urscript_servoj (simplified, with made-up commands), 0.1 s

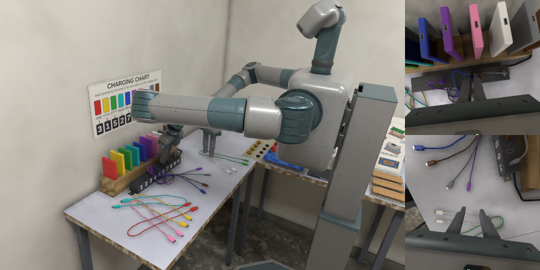R joints 87 36 -112 114 -102 70 16, 520 -161 67, -1 0 -100, 91 -42 -1, 42. L joints 88 16 -113 94 -114 64 -92, 663 32 66, 31 0 -95, 0 -100 0, 7. Torso joints 765. Base. Camera -51 961 733, 44 -80 -41, -86 -50 6
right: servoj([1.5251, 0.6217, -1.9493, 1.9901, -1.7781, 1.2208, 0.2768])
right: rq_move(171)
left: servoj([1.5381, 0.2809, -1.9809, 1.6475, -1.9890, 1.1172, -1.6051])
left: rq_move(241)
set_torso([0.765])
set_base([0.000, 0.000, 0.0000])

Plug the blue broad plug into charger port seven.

right: servoj([1.5243, 0.6220, -1.9490, 1.9875, -1.7764, 1.2198, 0.2736])
right: rq_move(207)
left: servoj([1.5406, 0.2831, -1.9799, 1.6497, -1.9860, 1.1195, -1.6072])
left: rq_move(219)
set_base([0.000, 0.000, -0.0002])
